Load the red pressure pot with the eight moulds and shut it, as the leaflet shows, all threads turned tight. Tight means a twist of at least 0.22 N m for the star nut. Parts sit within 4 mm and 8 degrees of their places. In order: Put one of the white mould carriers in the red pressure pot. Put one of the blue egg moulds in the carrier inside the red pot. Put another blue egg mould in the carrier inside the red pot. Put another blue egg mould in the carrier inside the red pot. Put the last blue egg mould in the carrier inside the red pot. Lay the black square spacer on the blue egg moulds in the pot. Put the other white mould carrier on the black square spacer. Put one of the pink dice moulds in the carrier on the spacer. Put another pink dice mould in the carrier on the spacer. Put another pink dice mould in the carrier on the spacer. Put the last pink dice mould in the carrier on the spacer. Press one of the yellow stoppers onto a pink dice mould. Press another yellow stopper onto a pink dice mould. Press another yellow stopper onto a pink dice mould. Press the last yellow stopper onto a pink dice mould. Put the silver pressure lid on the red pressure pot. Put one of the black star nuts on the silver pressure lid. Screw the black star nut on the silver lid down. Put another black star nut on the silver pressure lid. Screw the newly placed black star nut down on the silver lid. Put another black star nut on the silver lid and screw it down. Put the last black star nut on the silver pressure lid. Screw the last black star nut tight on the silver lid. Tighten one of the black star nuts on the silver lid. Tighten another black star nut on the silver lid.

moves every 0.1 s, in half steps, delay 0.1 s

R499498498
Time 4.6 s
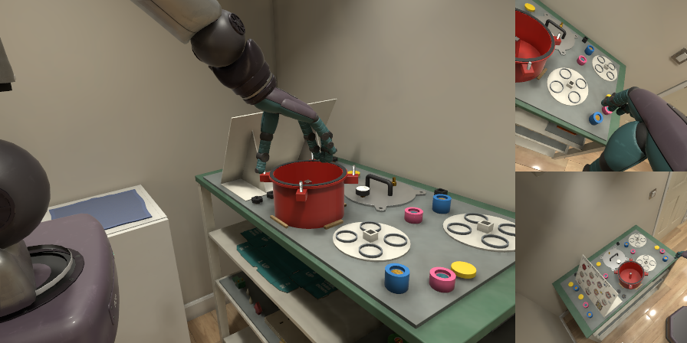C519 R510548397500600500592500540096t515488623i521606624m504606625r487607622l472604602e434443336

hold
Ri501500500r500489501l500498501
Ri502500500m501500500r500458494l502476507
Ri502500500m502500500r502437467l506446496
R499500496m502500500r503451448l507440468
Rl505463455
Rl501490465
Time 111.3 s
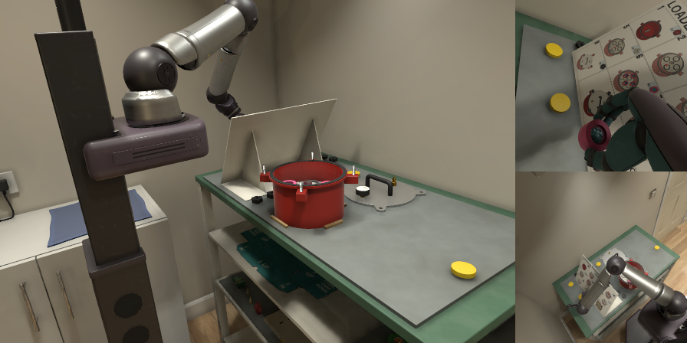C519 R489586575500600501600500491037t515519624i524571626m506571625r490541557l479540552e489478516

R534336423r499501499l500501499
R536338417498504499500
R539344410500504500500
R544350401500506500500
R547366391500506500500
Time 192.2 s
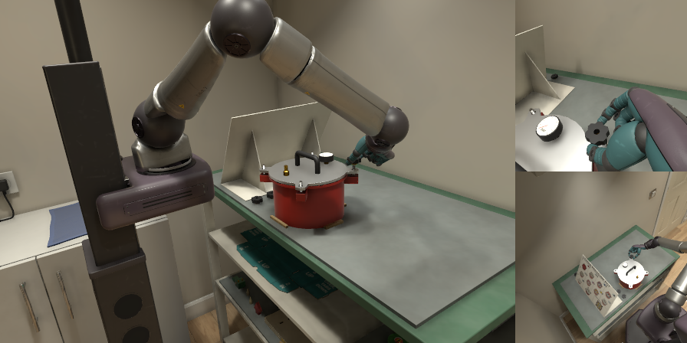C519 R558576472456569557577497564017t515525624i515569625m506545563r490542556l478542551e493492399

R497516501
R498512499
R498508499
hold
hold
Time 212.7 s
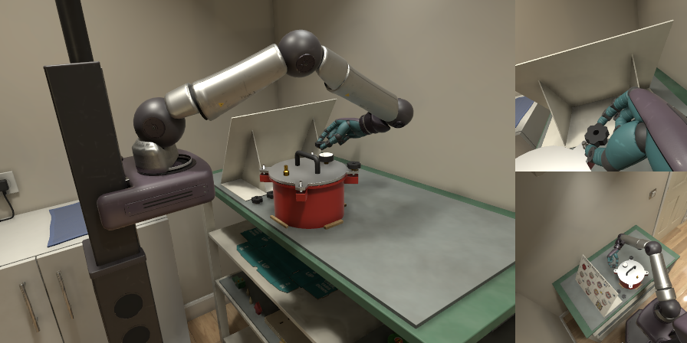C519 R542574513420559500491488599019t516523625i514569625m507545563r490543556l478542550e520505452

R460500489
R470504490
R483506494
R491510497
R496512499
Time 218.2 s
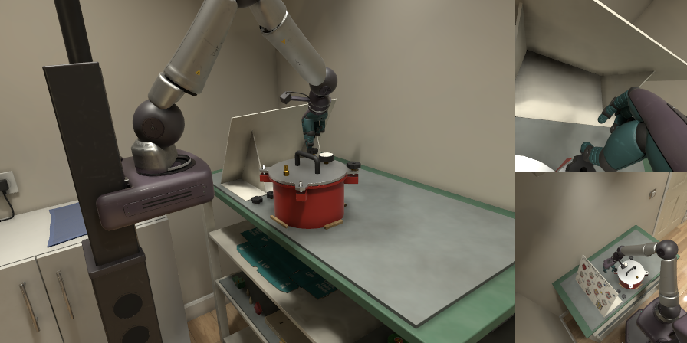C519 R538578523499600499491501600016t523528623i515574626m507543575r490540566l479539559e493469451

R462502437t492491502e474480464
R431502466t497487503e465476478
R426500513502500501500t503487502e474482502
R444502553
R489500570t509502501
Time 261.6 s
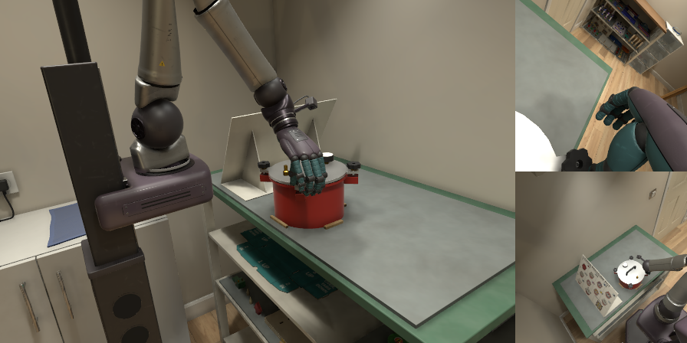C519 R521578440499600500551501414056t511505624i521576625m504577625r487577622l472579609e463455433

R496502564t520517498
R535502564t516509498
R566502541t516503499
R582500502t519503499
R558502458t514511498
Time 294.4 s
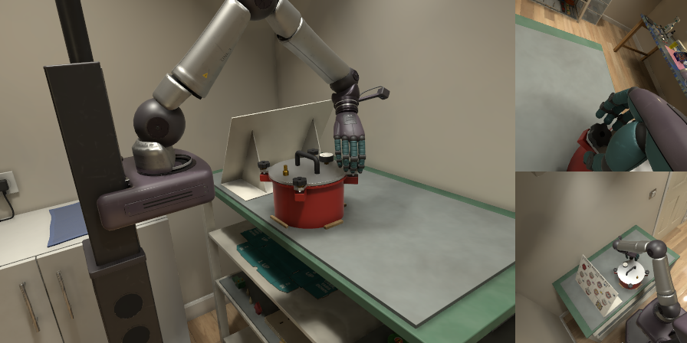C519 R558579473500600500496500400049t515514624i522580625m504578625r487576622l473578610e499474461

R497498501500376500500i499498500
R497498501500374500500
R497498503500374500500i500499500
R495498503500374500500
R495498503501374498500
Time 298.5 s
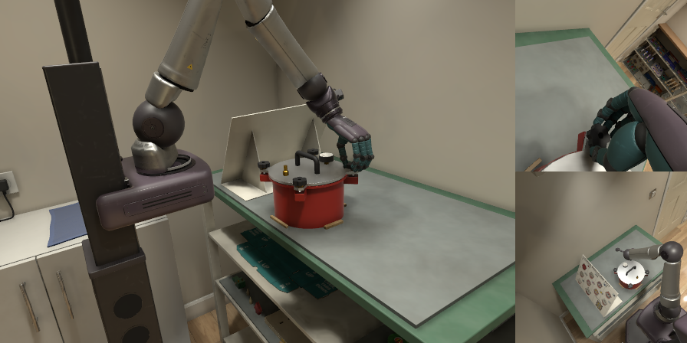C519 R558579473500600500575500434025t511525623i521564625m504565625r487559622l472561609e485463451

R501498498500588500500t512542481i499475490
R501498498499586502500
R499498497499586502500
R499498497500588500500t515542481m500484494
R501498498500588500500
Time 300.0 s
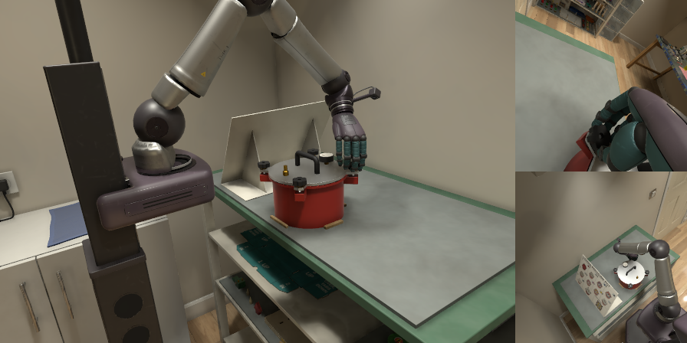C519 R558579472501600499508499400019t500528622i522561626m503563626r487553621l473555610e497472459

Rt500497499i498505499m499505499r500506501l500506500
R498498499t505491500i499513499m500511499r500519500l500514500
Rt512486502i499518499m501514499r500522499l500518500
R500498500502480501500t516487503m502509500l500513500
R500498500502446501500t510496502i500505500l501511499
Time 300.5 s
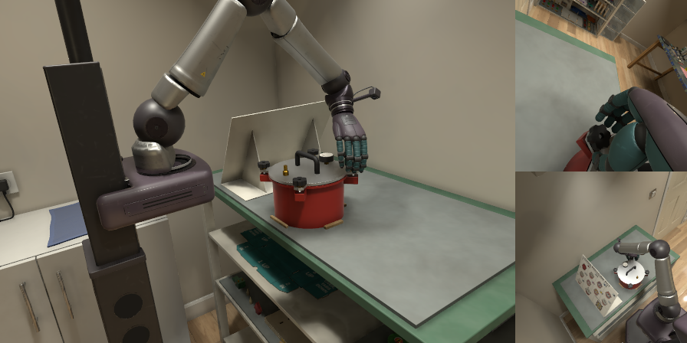C519 R558579472501600499509499400046t507516623i521577625m503576625r487574622l472572610e497472459

R500498500501416503500t504502501i500498500r500502500
R498498499500398500500t501504500
R497498501500390500500l500501500
R496498501500386500500
R496498501500386500500
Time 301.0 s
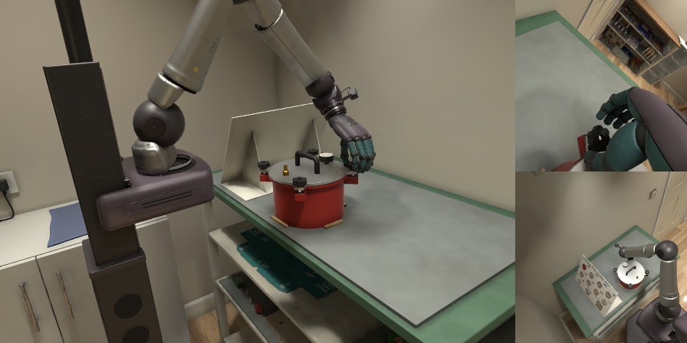C519 R558579473500600500563500422047t515516624i521577625m504578625r487578621l473580609e490466454

R495498503500386500500
R493500502500408500500
R494500500500442500500
hold
hold
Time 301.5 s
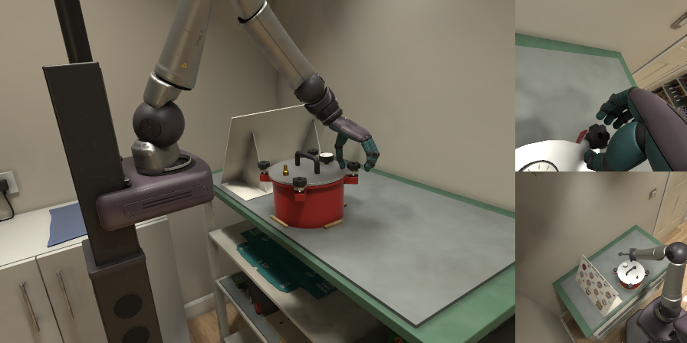C519 R557579473499600500597500475047t515516624i521577625m504578625r487578621l473580609e481461447

hold
R499498497
Rt500505500i500496500m500495500r500495500l500494500
R499496497501502498500
R499496497501504498500i500496500m500495500r500495500l500495500
Rt500499500i500496500m500495500r500495500l500495500
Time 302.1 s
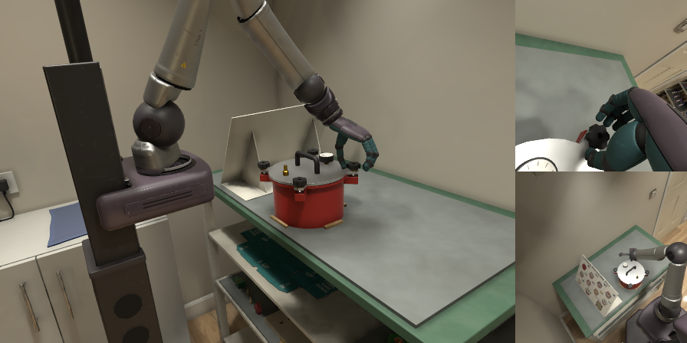C519 R558579473500600500597500476039t515519624i521574625m504573625r487574621l473574609e481460446

R500498500500504500500i500496500m500495500r500495500l500495500
R500498500500504500500i500496500m500495500r500495500l500495500
R498500499500506500500i500496500m500495500r500495500l500495500
R498498499500508500500i500496500m500495500r500495500l500495500
R498498499500514500500i500496500m500495500r500495500l500495500
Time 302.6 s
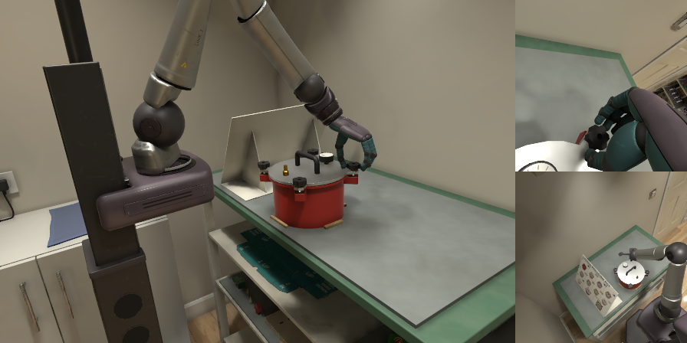C519 R558579473500600500596500473034t515518624i521568625m504566625r487566621l472567609e481460447

R498498499500526500500i500496500m500494499r500495500l500495500
R498500499500540500500i500499500m500499499r500495500l500495500
R499500497500558500500t502518497i500493498m500496498r500497500l500499500
R499500497500572500500t503533491i500486495m501492497
R499498497500580500500t504533490i499485495m501491497
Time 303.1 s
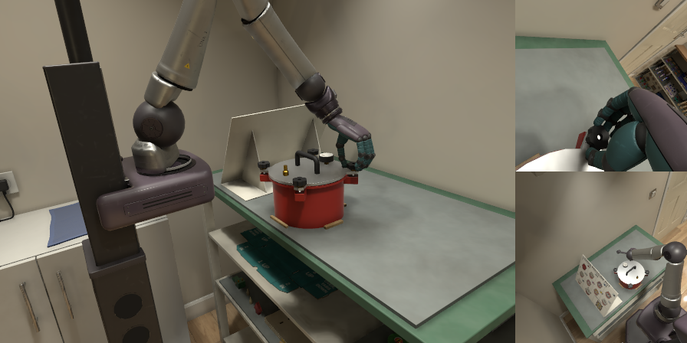C519 R558579473500600500587500450028t514521624i521564625m504563625r487559622l472561609e483461449

R497498495500584500500t502528491i499485495m501489496
R496498492500586500500t505531489i499484494m500486494
R494500492499584502500t509535486i499482493m500484493
R494500494499570502500t513540482i498482492m500482491
R496498499500488500500t517539483m499480491
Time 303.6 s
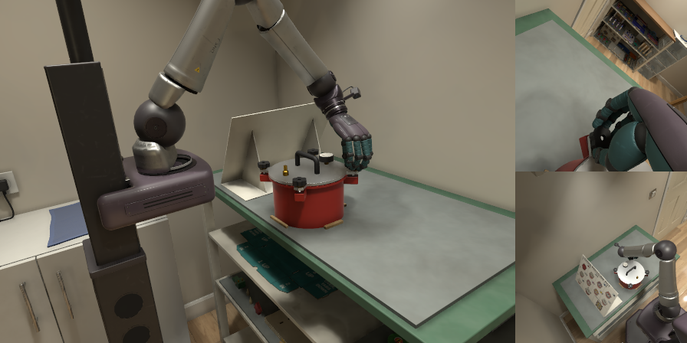C519 R559579473501600500547500412023t504525623i522560624m506566626r487559622l472562609e490466455

Rt521539483i498484493
Rt524539483r501495498
hold
hold
R500500500t520540482i498482493r500499500
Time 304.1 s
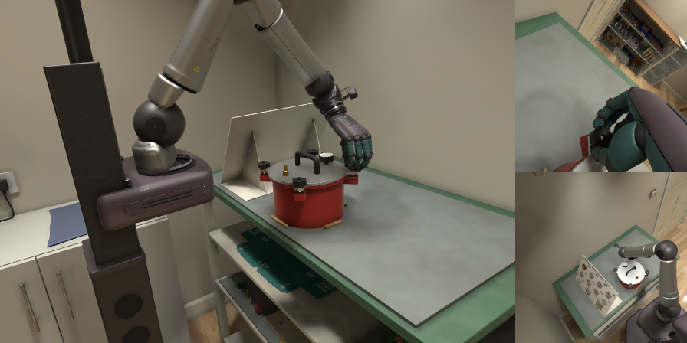C519 R559579474501600500557500418023t507525623i522561624m504566626r488556620l472562609e490466455

hold
Rt522540481i498482492
Rm501479491r500501500
Rt517534487i499485494m500483493
R497498497500502500500t508513497i500494498m499493498r499500500
R497498495500500500500t500499500i500501500m499501500r500501500l500501500
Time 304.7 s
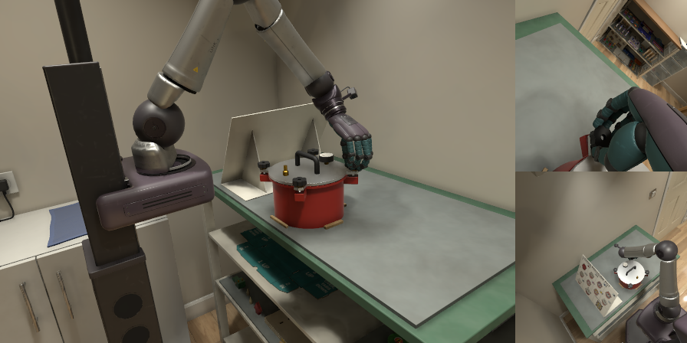C519 R559579474501600500558500418024t507525623i522562624m505566626r488557621l472562609e490466455

R496496494t500497500i500503500m500503500r500503500l500503500
R495490496t501496500i500505500m500505500r501505500l500505500
R494472498500492500500t505487500i500517500m500513499r500517501l499515501
R496454501500480500500t507489501i499517501l500513500
R487444513500462500500t506494501i499510501m500507500r500512501l501513499
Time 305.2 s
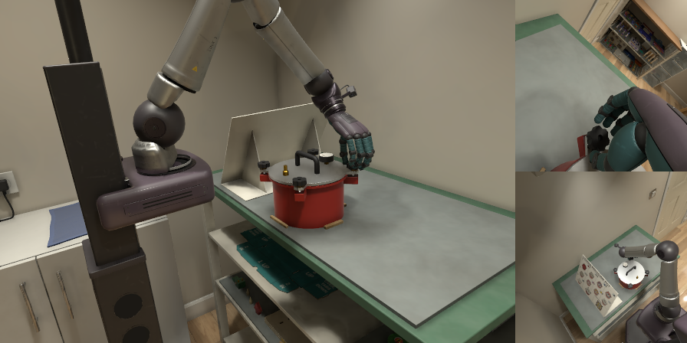C519 R558577473501600500559500420045t509515623i522574625m504576626r488569621l471573610e488465454

R477444530500448500500t504501501m500501500r500508500
R463456553500434500500i500499500
R455470571500426500500l500501500
R448486586500420500500
R444496593500418500500
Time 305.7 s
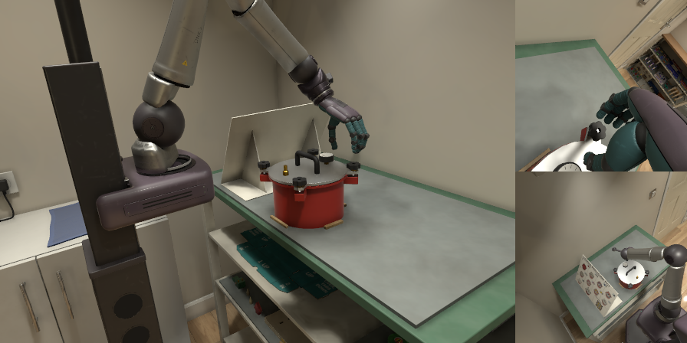C519 R553568482500600500586500449051t515514624i521579625m504580625r488580622l473582609e477458451

R440506598500418500500
R440512598500418500500
R441518594500420500500
R445520589502422501500
R451520577502430501500
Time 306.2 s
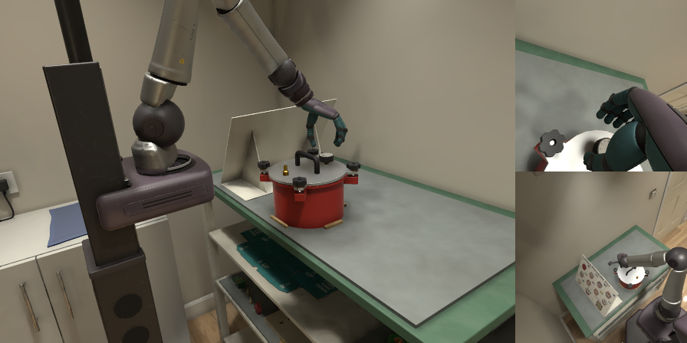C519 R542570501500600500600500503051t515514624i521579625m504580625r488580622l473582609e471456451

R458520564502442501500
R472528541500460500500
R484536522
R493538508
R497532501
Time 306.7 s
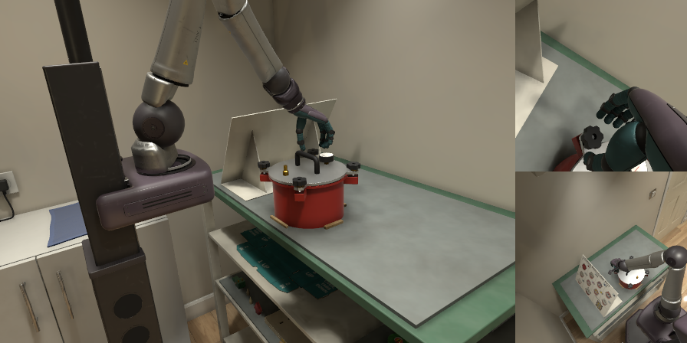C519 R536575512500600500594500535050t515514624i521579625m504580625r488580622l473582609e475457452

hold
hold
R499502497
hold
hold
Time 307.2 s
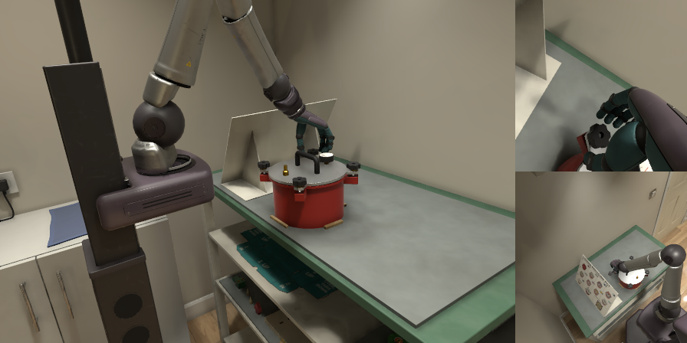C519 R535579512500600500594500535050t515514624i521579625m504580625r488580622l473582609e478459453

hold
R501500496500502500500t500505500i500495500m500495500r500495500l500494500
R504500495
R506500496500504500500t500505500i500495500m500495500r500495500l500494500
R503498497500504500500t500504500i500495500m500495500r500495500l500494500
R501498498500506500500t500504500i500495500m500495500r500495500l500494500
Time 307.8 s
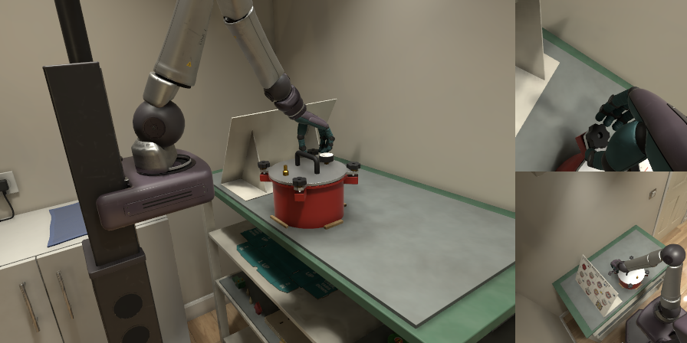C519 R536579512500600500594500534039t515519625i521573625m504573625r488573622l472574609e479459453

R498498499500506500500t500501500i500495500m500495500r500495500l500495500
R498498499500508500500t500499500i500495500m500495500r500495500l500495500
R499500497500512500500i500495500m500495500r500495500l500495500
R499500497500524500500i500494500m500495500r500495500l500495500
R499500497500538500500i500499500m500495500r500495500l500495500
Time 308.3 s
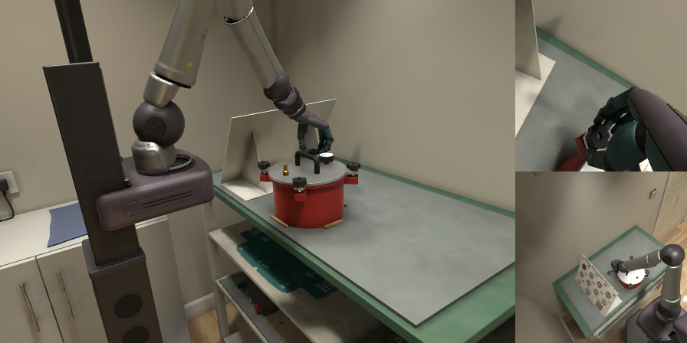C519 R536579512500600500596500527032t514519625i521566626m504565626r488565622l472566609e479459454

R499498497500556500500m500495500r500495500l500495500
R499498497500570500500t501503499i500497499m500499499r500494500l500496500
R499500497500580500500t502520496i499488497m500495498
R499500496500584500500t503535489i499481494m500491496
R497500495500586500500t504540484i499477491m500487494
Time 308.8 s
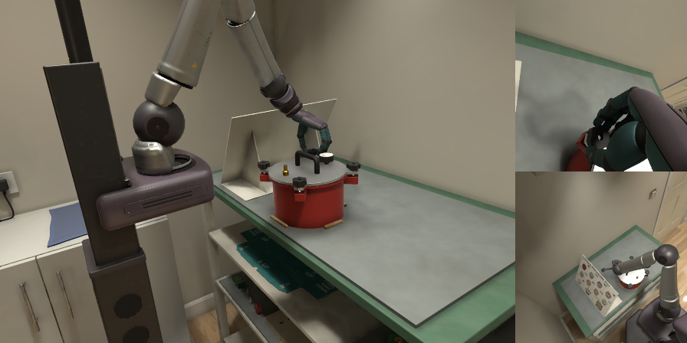C519 R537579512500600500599500486026t515523624i521564625m504564626r488558622l472560609e481461459

R499498496500586500500i499477491m500486494
R499498496500586500500t504540483i498474490m501484494r500498500l500498500
R500498494498586499500t504540482m501483493
R499498491497588501500t503541481i499475489m502481492r500497500l500497500
R496498492499588502500i502474489r500494497
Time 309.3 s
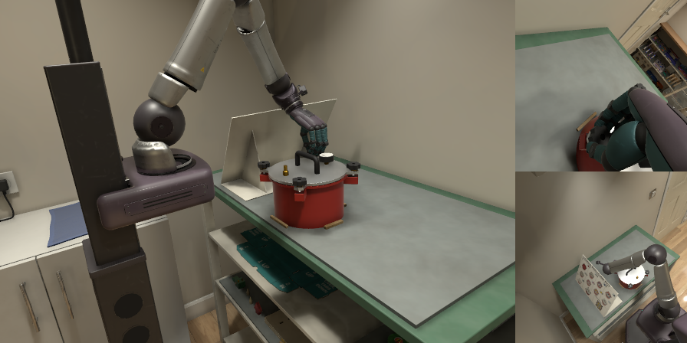C519 R537579512500600500574500433020t517527624i518562625m502563626r488556622l472558609e487466468

R497498495500586500500
R497498495500586500500
R497498495500586500500
R497498497500586500500
R497500497500586500500
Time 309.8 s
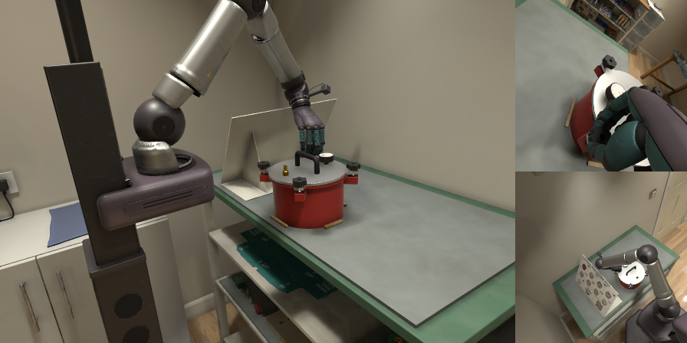C519 R537579511500600500523500403020t516527624i520560625m503563626r488551619l472557609e493473475

R495500496502582501500t503541480r500500501
R494498498502560501500
hold
Ri500477489m502479490r501498499
hold
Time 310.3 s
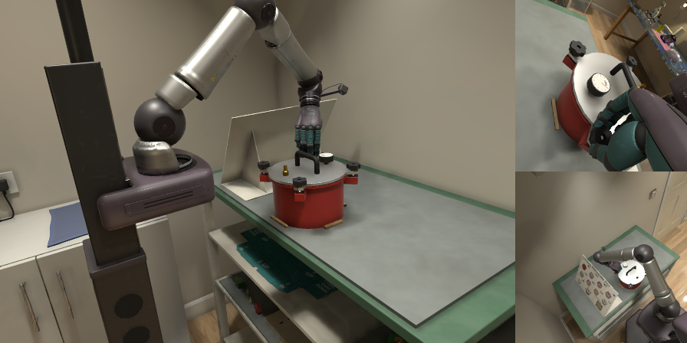C519 R537579510500600500480500402020t512527624i520559625m503564627r488552620l472557609e498478478

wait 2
R498498499500500500500
hold
Rt509542480i500477490
hold
R501498498
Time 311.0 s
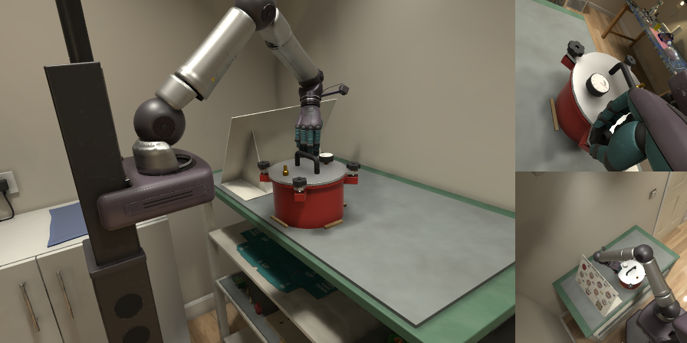C519 R537579510500600499479499402020t512527624i521559625m504564626r488552620l472557609e499479478

Ri494481491r500499500
hold
hold
hold
Rt509542480
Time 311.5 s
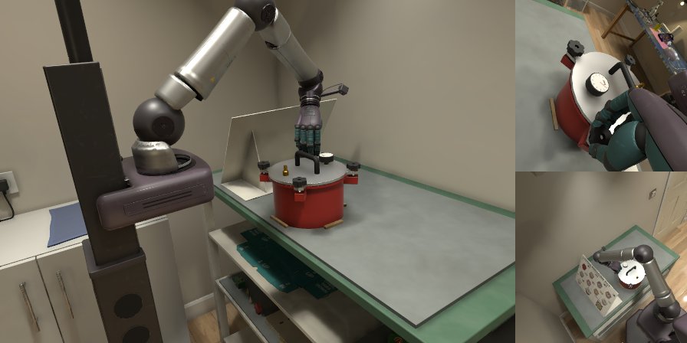C519 R537579510500600499479499402019t513527624i522558625m505564627r488551620l472557609e499479478

R499498497500500500500
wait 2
Rt510542480
Rt507531488i498485494m500484493
R498500499502498501500t502510498i499496499m500495499r500499500
R497500501t500499500i500501500m500501500r500501500l500501500
Rt500497500i500503500m501503500r500504500l500504500
Rt500496499i500506499m501505499r500508501l500507500
Rt501487499i499519499m500512498r499526501l499517501
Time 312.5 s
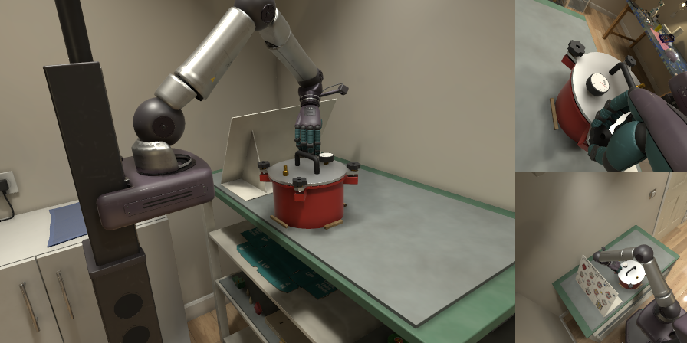C519 R537579511500600499480499402024t513524624i523560625m505567627r488552620l472558609e499479478

R496498499500490500500t502490501i499521500m499514498r499526500
R497498497501458498500t502495501i498516500m499507499r500516500l500513500
R499498497503422499500t501501501i499502500m499500500r500505500l501508499
R498498499500394500500i499496500r500500501
R500498500500382500500
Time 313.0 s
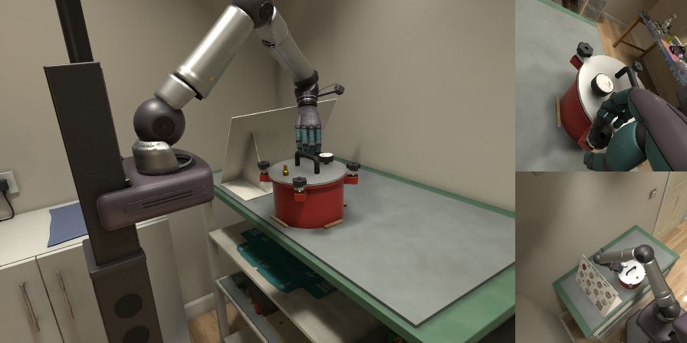C519 R537579511500600500498500400050t515515624i521582625m504579625r488579621l472578610e497477477

R499498502500376500500r500499500
R498498499500376500500
R496498501500374500500
R496498499500374500500
R496498501501374498500
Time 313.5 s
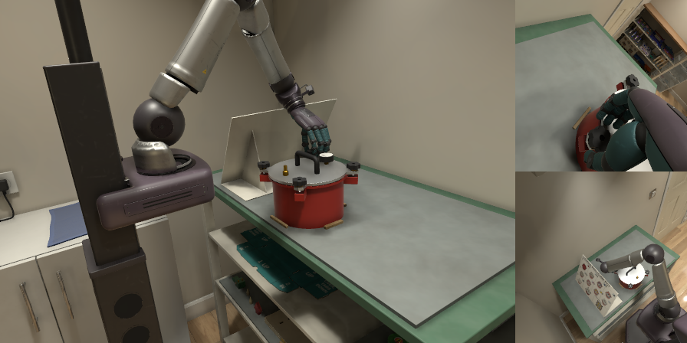C519 R537579511500600500573500431046t515516625i521577625m504578625r487578621l472580609e488467469

R496498499501374498500
R494498500500374500500
R492498497500384500500
R495498496500418500500
R497498497503454499500
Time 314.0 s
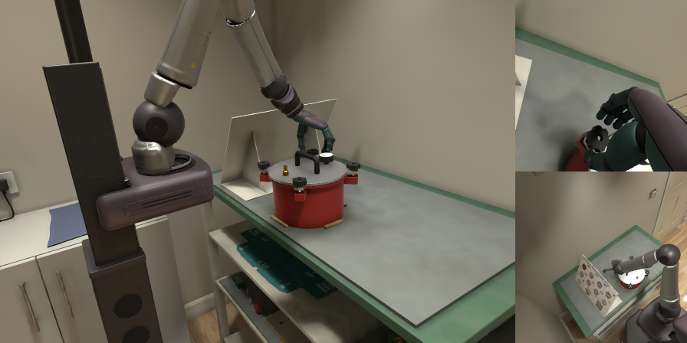C519 R537579512500600499599500511046t515516625i521577625m504578625r487578621l472580609e480460456

hold
hold
R499498497500500500500
hold
hold
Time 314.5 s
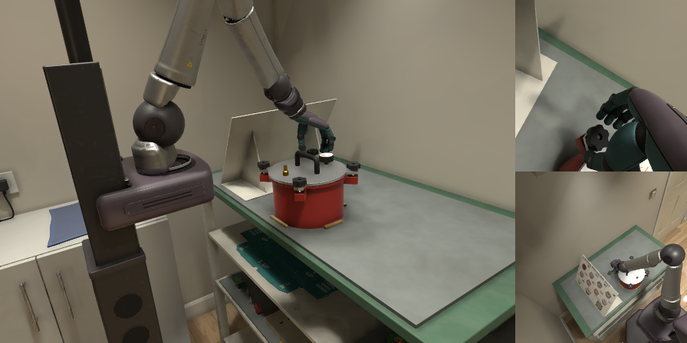C519 R536579512500600500595500531046t515516625i521577625m504578625r487578621l472580609e479459453

hold
Rt500502500m500499500r500499500l501498500
R499500497500502500500t500505500i500496501m500495500r500495500l501494500
Rt500505500l500494500
R498498499500504500500t500505500i500495500m500495500r500495500l500495500
R498498499500506500500t500501500i500494500m500495500r500495500l500495500
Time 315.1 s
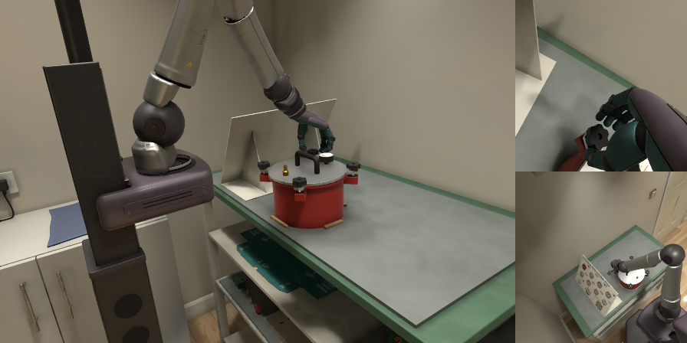C519 R536579512500600500595500530039t515520625i521574626m504573625r487573621l472574609e479459454

R498498499500508500500i500494500m500495500r500495500l500495500
R499498497500512500500t500499500i500494500m500495500r500495500l500495500
R499498497500524500500i500494500m500495500r500495500l500495500
R499498497500538500500i500494500m500495500r500495500l500495500
R499500497500556500500i500499500m500495500r500495500l500495500
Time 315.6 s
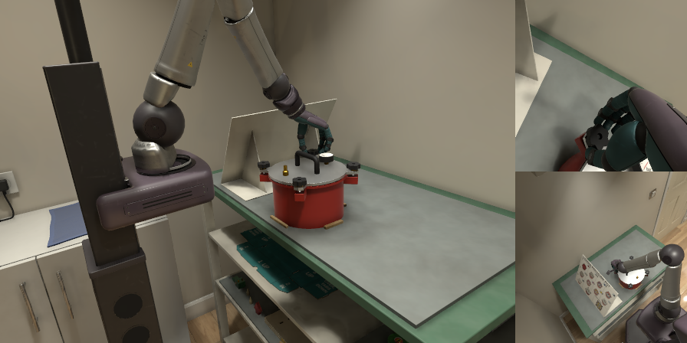C519 R536579512500600500598500521031t515520625i521566626m504566625r487566621l472567609e479460455

R499500497500570500500t501511498i500494498m500498499r500495500l500495500
R499500496500580500500t502529492i499486495m501494497l500497500
R499500497500584500500t505543483i499477491m501489495
R501498498500586500500t508545480i499476490m501487494
R501498498500588500500t512545480i499475490m500484494r500498500l500498500
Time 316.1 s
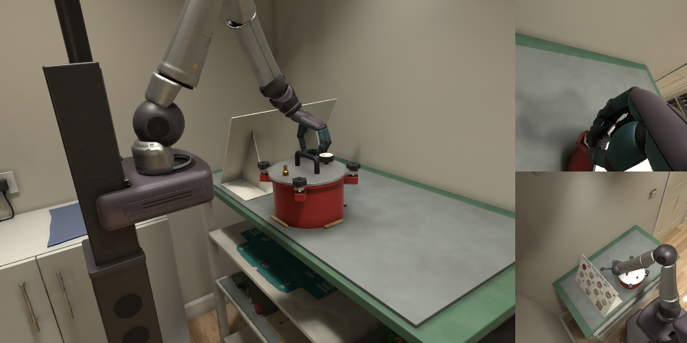C519 R536579512500600500598500478026t510523624i521563625m504566626r487560621l472561609e482462461

R501498498500588500500t515544481m500484494r500497500
R503496499500588500500t518541481i493476489m500487495
R503496503500588500500t521540481
R503496503500588500500t524539481i489479489m501485493
R504496501500588500500t526539481
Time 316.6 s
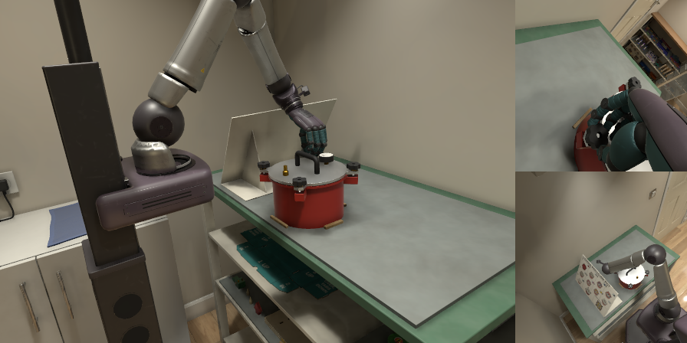C519 R536579511500600500568500427015t502530622i529557624m504564625r487557621l472559609e488467470

R504496501500586500500t527539481i492477488
R499498497500498500500
Rt528543478i494471487m500479492r500496500l500495500
Rt529544478i497472488m501480492
hold
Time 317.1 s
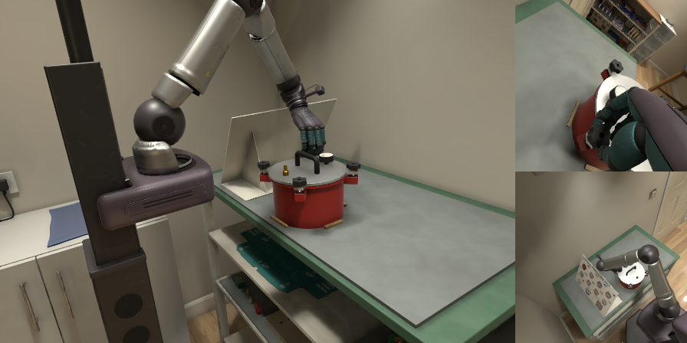C519 R536579511501600499546499411018t502529622i522561625m503563625r487556621l472558609e491471474

Ri497469485m502483492
Rt522543480i496472487m500484493
Rt511520495i497487496m500492497
R501500498502500501500t500499500i500501500m501500500r500501500l500501500
Rt500497500i500503500m501503500r500503500l500503500
R499496497t500495500i500505500m501505500r500505500l500505500
